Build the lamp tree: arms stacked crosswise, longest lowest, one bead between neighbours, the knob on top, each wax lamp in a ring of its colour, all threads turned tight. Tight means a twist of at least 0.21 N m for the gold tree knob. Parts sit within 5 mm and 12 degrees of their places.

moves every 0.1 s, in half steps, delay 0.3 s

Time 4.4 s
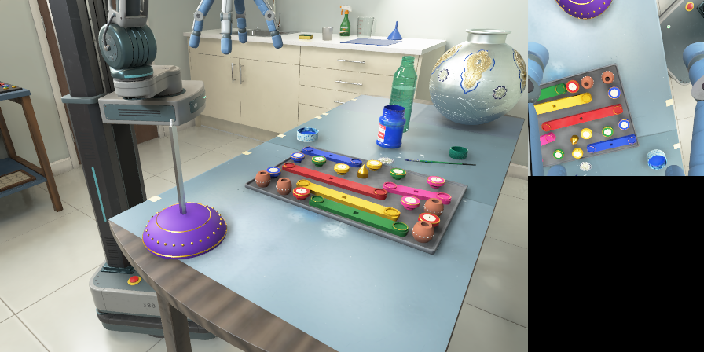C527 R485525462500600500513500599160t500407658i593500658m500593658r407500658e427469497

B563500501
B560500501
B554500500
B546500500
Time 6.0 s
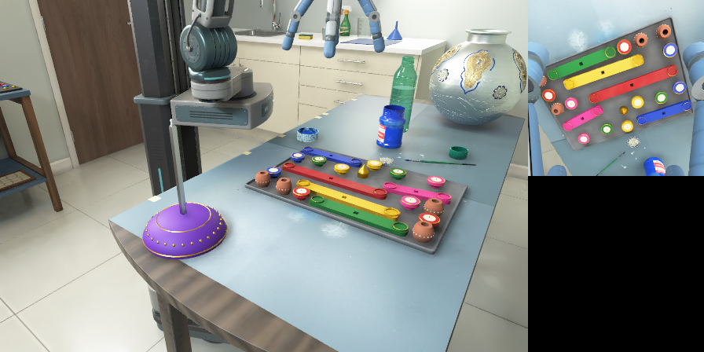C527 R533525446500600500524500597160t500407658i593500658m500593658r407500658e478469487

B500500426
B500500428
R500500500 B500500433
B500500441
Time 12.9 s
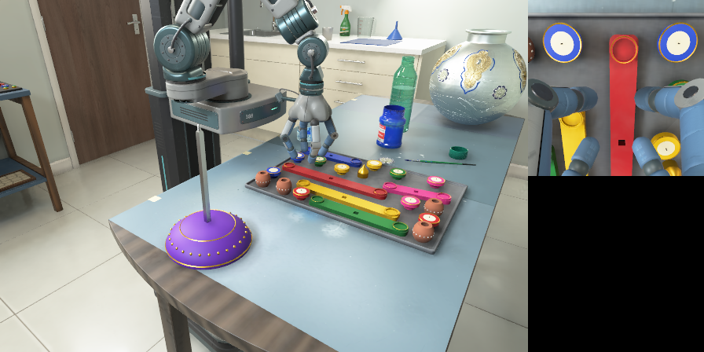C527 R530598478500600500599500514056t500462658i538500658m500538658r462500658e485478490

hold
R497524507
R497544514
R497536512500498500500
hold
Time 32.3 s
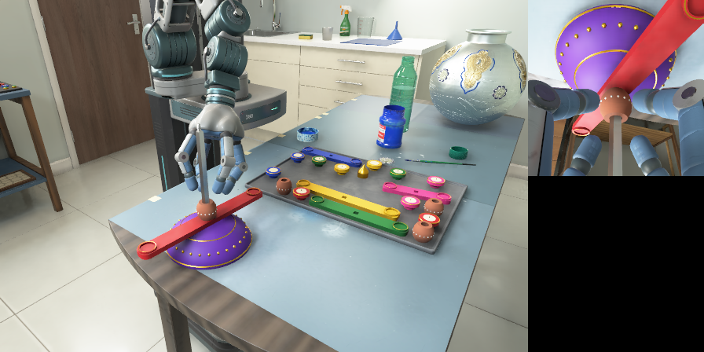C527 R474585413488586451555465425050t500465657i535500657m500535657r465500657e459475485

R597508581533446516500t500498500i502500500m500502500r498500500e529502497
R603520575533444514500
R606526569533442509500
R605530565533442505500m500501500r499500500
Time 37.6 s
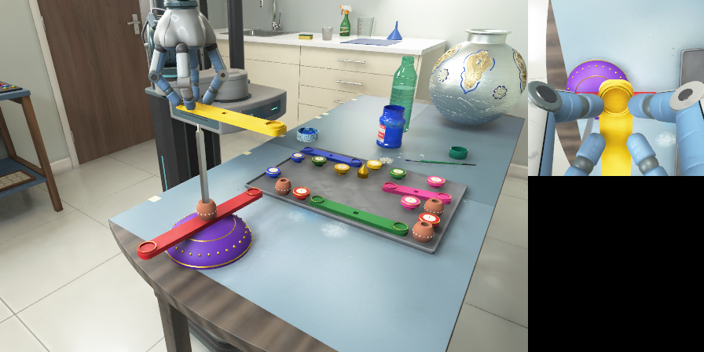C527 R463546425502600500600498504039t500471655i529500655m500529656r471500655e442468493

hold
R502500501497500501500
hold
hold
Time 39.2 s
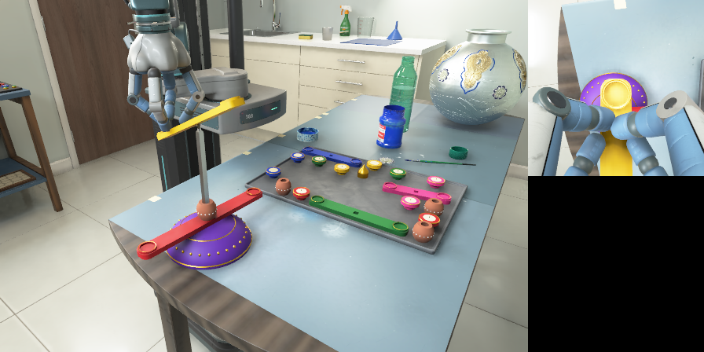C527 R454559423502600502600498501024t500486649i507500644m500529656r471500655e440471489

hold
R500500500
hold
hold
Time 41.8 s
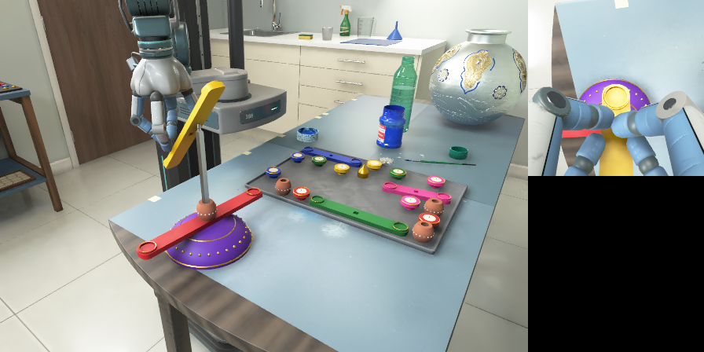C527 R453567423502600502600498501025t500485650i507500646m500529656r471500655e440472487

R498476504
R499486502
hold
hold
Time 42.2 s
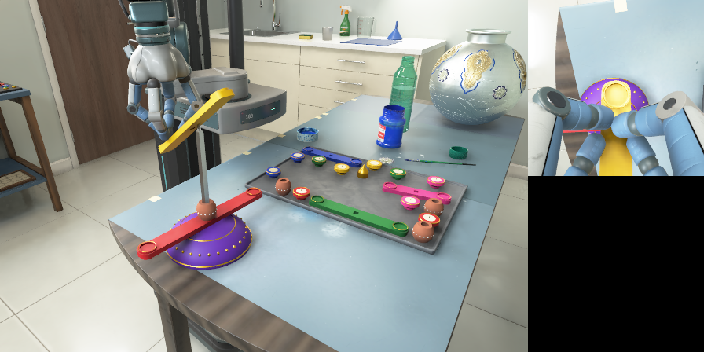C527 R453561424502600502600498501025t500485650i507500646m500529656r471500655e439471489

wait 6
R500498500
hold
hold
hold
hold
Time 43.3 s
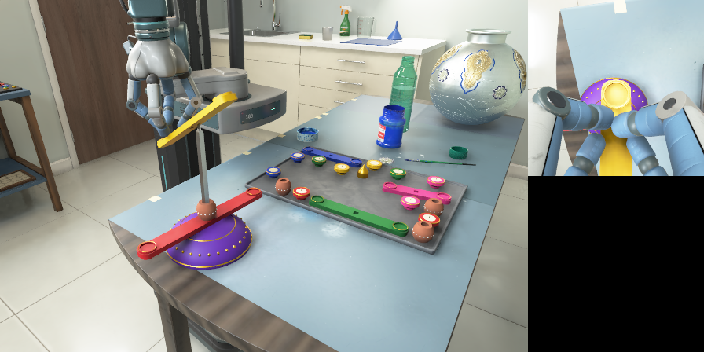C527 R452559424502600502600498501025t500485650i507500646m500529656r471500655e439470490

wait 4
R499486502
R499472502
R499466502
R499468502
R500468500
R499466502
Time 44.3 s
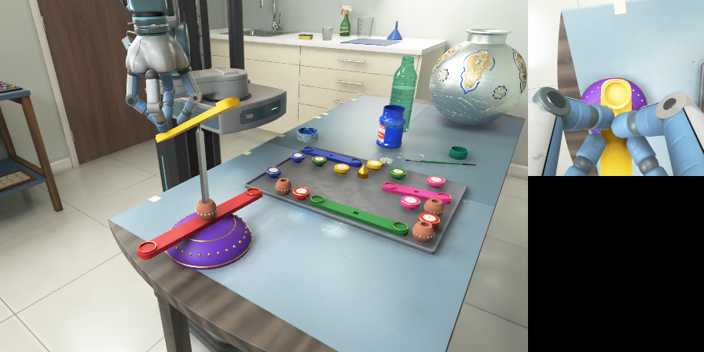C527 R452556424502600502600498501025t500485650i507500646m500529656r471500655e439470491

R497466501
R497466501
R499466502
R499468502
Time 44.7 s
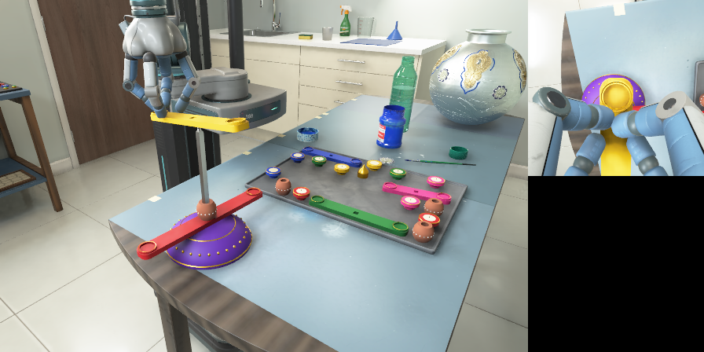C527 R452550424502600502600498501025t500485650i507500646m500529656r471500655e439469493

R499468502
R500470500
R500480500
hold
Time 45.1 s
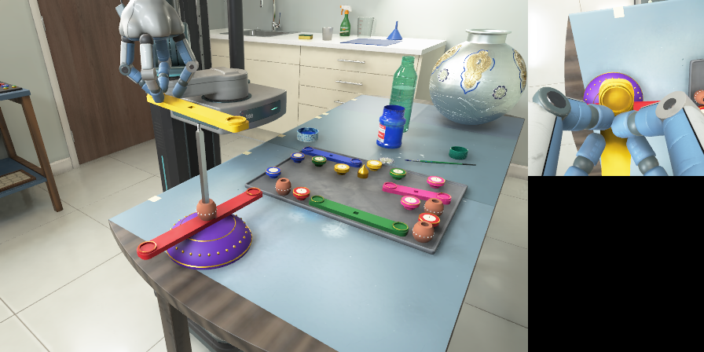C527 R452542425502600502600498501025t500485650i507500646m500529656r471500655e439468494

hold
hold
R524506514
R548514531
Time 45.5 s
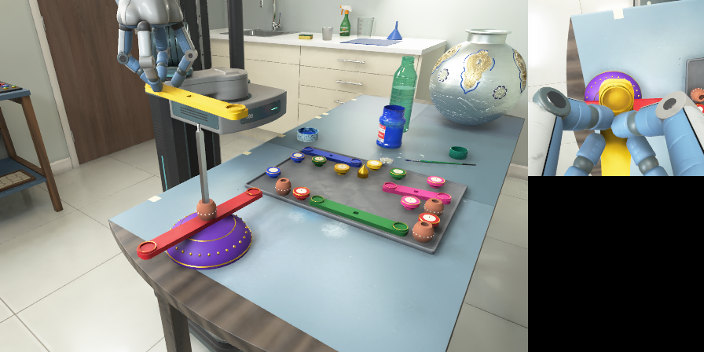C527 R452538425502600502600498501025t500485650i507500646m500529656r471500655e439468495

R563524541
R568530541
R566536540
R566538540
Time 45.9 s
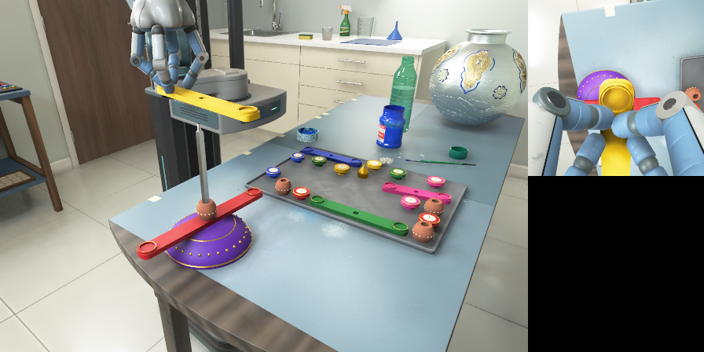C527 R458540429502600502600498501025t500485650i507500646m500529656r471500655e440468497

R564540539
R563540537500500500500
R563542537
R565544537
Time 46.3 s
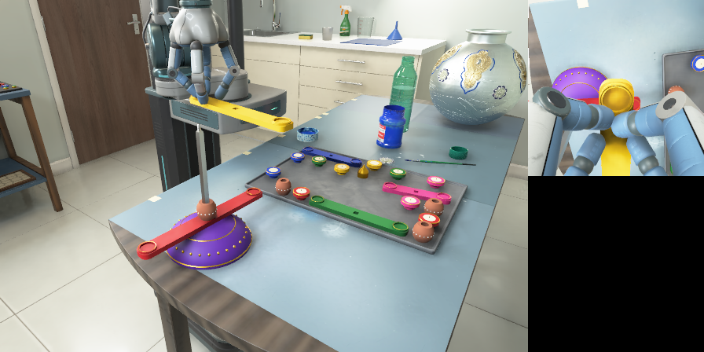C527 R472548437502600502600498501025t500485650i507500646m500529656r471500655e442467500

R562544538
R563544537
R561544536
R561546536498498499500
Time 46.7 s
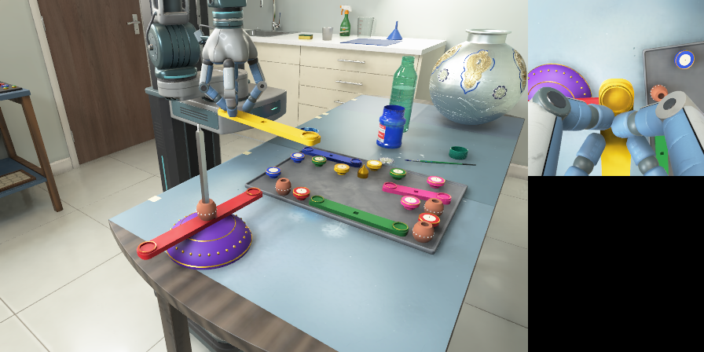C527 R486558445501600501600499501025t500485650i507500646m500529656r471500655e445467499

R561546536
R561546536500500500500
R561546536e544516483
R559548535
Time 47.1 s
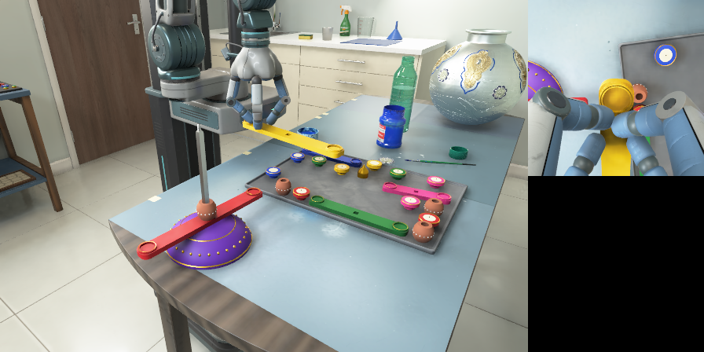C527 R499567453501600501600499502025t500485650i507500646m500529656r471500655e451467496

R556550536
R560550533498498499500
R558552532
R555554534
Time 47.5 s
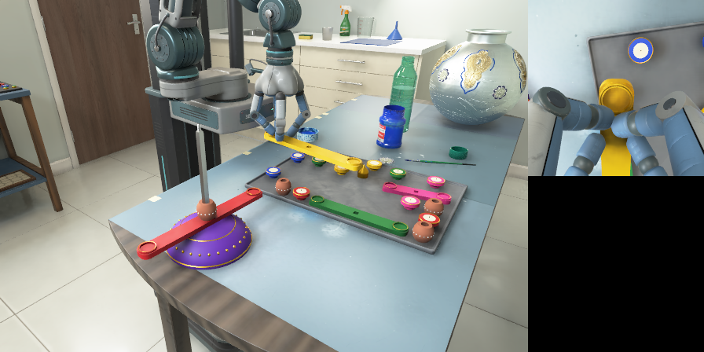C527 R509576460500600501600500501025t500485650i507500646m500529656r471500655e461470492

R552558530
R549560529
R536562523
R524564514
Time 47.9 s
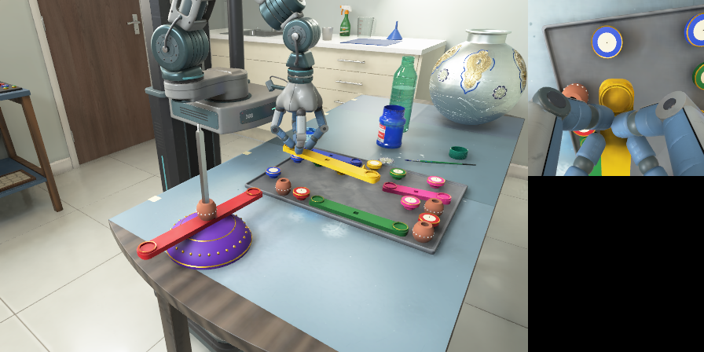C527 R522588467500600500600500502025t500485650i507500646m500529656r471500655e474473488

R513558505
R504548502
R499534502
R500522500
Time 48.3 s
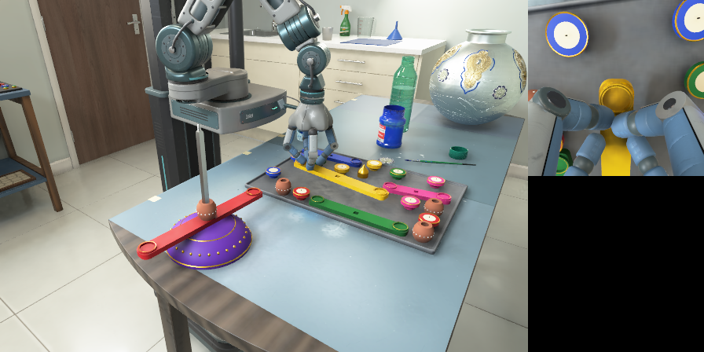C527 R530603472500600500600500502025t500485650i507500646m500529656r471500655e488479485

R500510500
hold
R498500499
hold
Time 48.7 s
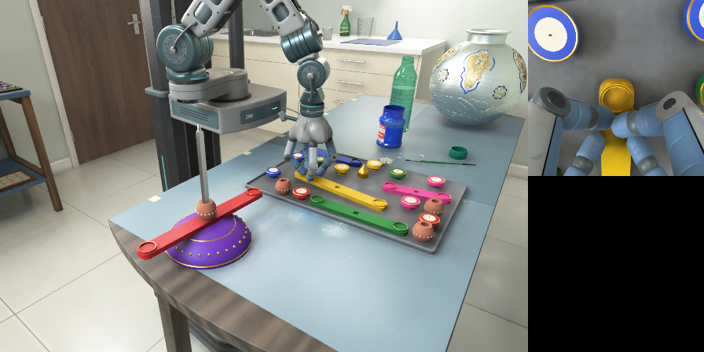C527 R531610472500600500600500502025t500485650i507500646m500529656r471500655e493484484

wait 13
Rt500499500i502500501m500476488r524500488
Rt500490504i513500506m500488495r511500495
Rt500481507i526500511m500503501r496500501
Rt500480507i528500510m500509502r491500502
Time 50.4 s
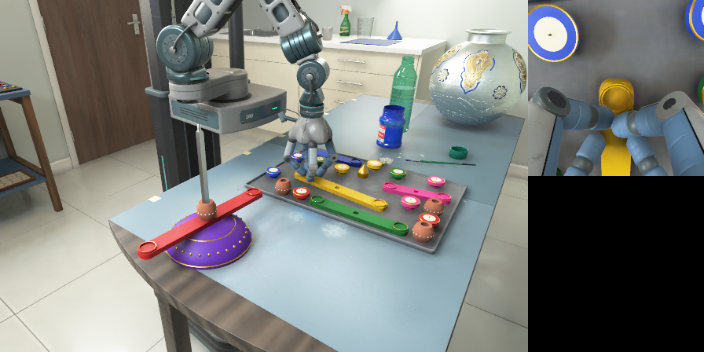C527 R531610472500600500600500502025t500485650i507500646m500529656r471500655e493484484

Rt500479507i521500506m500511502r490500502
Rt500482505i517500504m500508502r493500502
Rt500489503i506500502
Rt500501500i501500500r499500500
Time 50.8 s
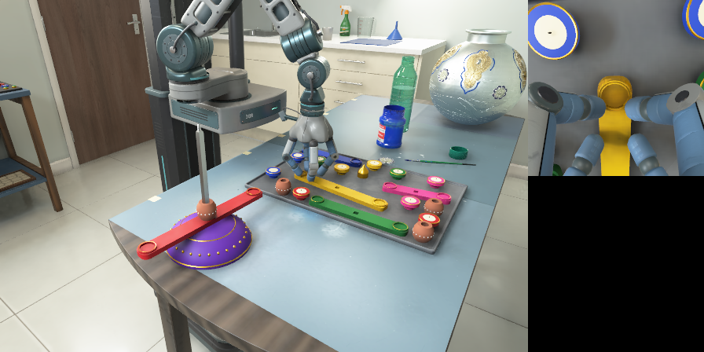C527 R531609472501600500600499502038t500473654i525500654m500531656r469500656e493483484

hold
Rt500504499m500499500
Rt500502499
hold
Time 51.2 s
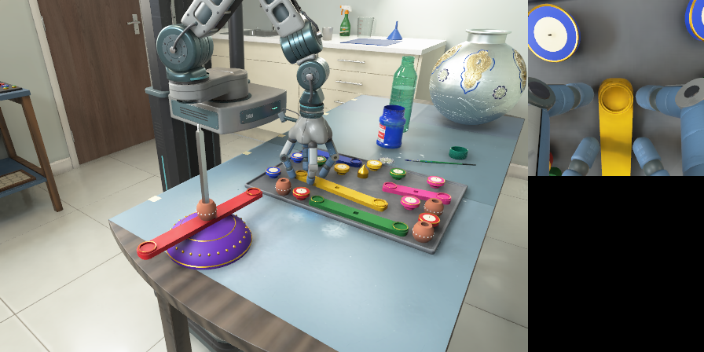C527 R530610472500600500600500502061t500459658i539500658m500539658r462500658e493484484

hold
R507502494
R513504488e507512494
R514506486e507516494
R513504488
R509502493500500500500
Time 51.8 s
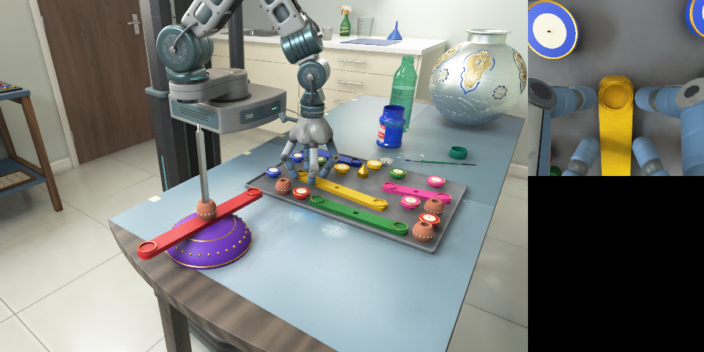C527 R531610471500600500600500502057t500462657i538500657m500538658r462500657e494484483

hold
hold
Rt500505500i496500500m500494499r505500500
hold
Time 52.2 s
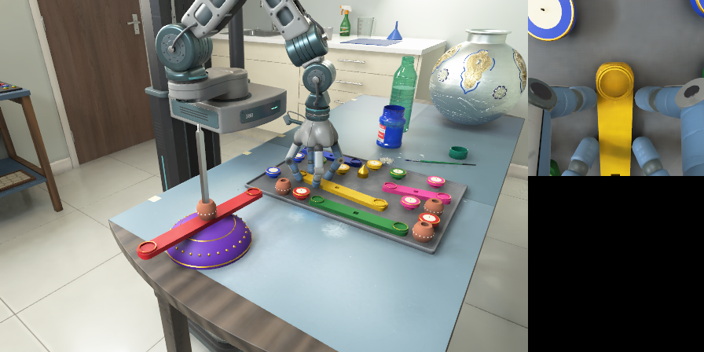C527 R534611469500600500600500502057t500462657i538500657m500538658r462500657e495486482

Ri496500500m500494500
Rt500499500i496500500m500501500r501500500
Rt500504499i495500499m500495498r506500498
Rt500506498i493500498m500492497r508500497
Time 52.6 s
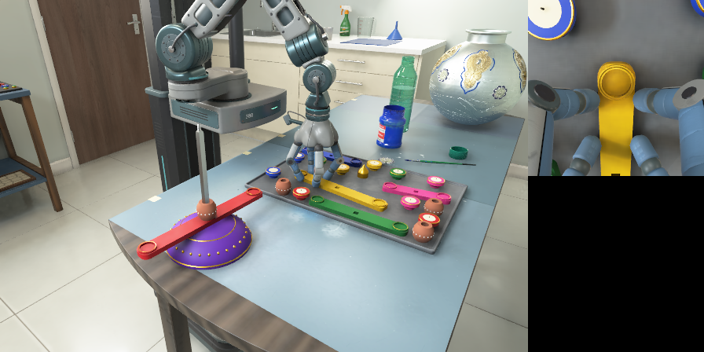C527 R534611469500600500600500502049t500466657i535500657m500534657r465500657e495486482

hold
Rt500503499i494500498
Rt500503499i494500498m500494499r506500499
Rt500503499i494500498m500494498r506500498
Rt500504499i493500498m500493498r508500498
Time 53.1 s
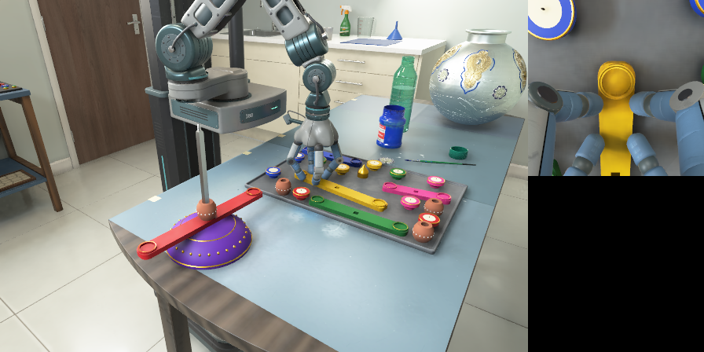C527 R534611469500600500600500502039t500470656i530500656m500529656r470500655e495486482

Rt500504499i492500497m500491497r509500497
R496484498t500505499i491500497m500490497r510500497
R493450495t500506498i490500496m500489496r511500496
R478418485t500507498i489500496m500488495r513500495
R451404467t500508497i488500495m500487494r514500494
R427404451i486500495m500485494r515500494
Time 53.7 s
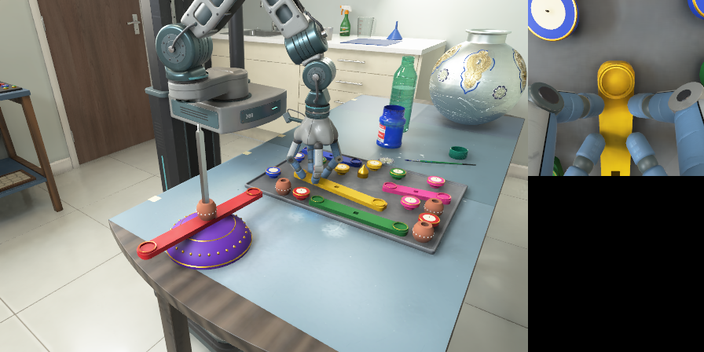C527 R533608469500600500600500502038t500471656i529500656m500528656r471500656e494485483

R413410443t500509496i485500494m500484493r516500493
R408416439499498502500t500510496i484500494m500483493r517500493
R407420438t500511496i483500493m500482492r518500492
R405422437t500512495i482500492m500481491r520500491
